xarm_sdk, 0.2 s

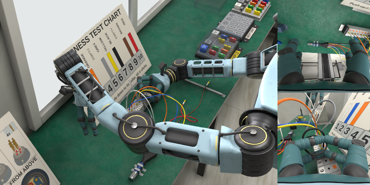R 548 -57 75, 29 96 0, 96 -29 0, 0, tips 19 -4 109, 19 6 109, -19 5 109, -19 -6 109. L 561 182 172, -31 -14 -94, 21 -97 8, 112, tips 19 66 131, 19 -66 131, -19 -66 131, -19 66 131. Base. Camera 16 854 1121, 36 -61 -70, -85 -52 1
right.set_servo_cartesian([548.3, -56.7, 74.6, -73.5, -89.7, -33.4])
right.set_gripper_position(0)
right.move_thumb(18.6, -4.1, 109.2)
right.move_index(18.6, 5.9, 109.3)
right.move_middle(-18.6, 4.9, 108.7)
right.move_ring(-18.6, -6.1, 109.1)
left.set_servo_cartesian([560.8, 182.2, 172.3, 175.1, 19.1, 10.5])
left.set_gripper_position(850)
left.move_thumb(18.6, 66.1, 131.1)
left.move_index(18.6, -66.1, 131.1)
left.move_middle(-18.6, -66.1, 131.0)
left.move_ring(-18.6, 66.1, 131.1)
base.move(0.0, 0.0, 0.0)

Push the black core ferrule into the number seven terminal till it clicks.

right.set_servo_cartesian([548.8, -55.7, 74.7, -77.0, -89.6, -29.9])
right.move_thumb(18.6, 8.8, 95.2)
right.move_index(18.6, -14.1, 86.3)
right.move_middle(-18.6, -13.2, 87.7)
right.move_ring(-18.6, 12.9, 87.1)
left.set_servo_cartesian([560.7, 182.3, 172.0, 175.2, 19.1, 10.5])
base.move(-0.1, -0.1, 0.0)
